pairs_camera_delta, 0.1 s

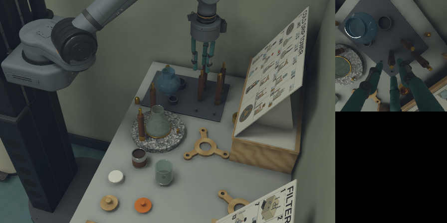R 127 -168 1433, 0 70 71, 30 -68 67, 38. Camera 1852, 0 -70 -72

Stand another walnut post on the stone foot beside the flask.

position x=+1 y=+18 z=+19 rotation rx=+0.0 ry=+0.0 rz=-0.1
